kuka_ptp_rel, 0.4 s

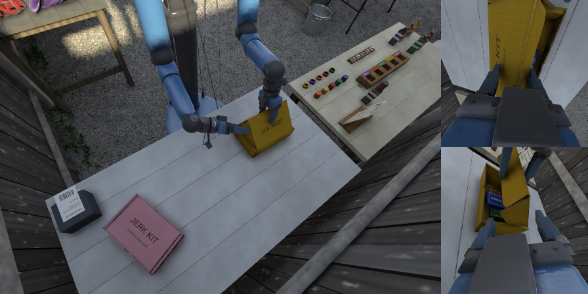R joints 9 3 82 70 -72 -139, 533 -84 135, 41 84 -35, 70 -4 72, 86. L joints -21 15 94 -4 -94 -74, 550 57 146, 26 -2 -97, -96 6 -26, 59. Torso joints 756. Base. Camera 827 -465 893, -32 31 -90, 57 82 8

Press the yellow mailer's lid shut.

R: PTP_REL {A1 2.76, A2 0.52, A3 -0.65, A4 0.03, A5 -2.55, A6 -1.06}
L: PTP_REL {A1 -0.44, A2 -1.79, A3 -0.36, A4 -0.04, A5 1.74, A6 0.71}
L: GRIP(59.0)
